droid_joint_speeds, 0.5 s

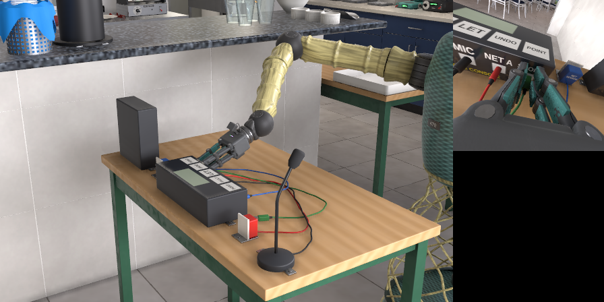R joints 102 43 61 105 16 41 96, 934 -144 62, 88 22 -42, 24 -97 1, 15. Torso joints 524. Base. Camera 1419 1516 731, -30 -89 -34, -95 32 -1

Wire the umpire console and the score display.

[-0.01, 0.00, 0.01, 0.00, 0.00, 0.00, 0.01, 0.56, 0.000, 0.000, 0.000, 0.000]
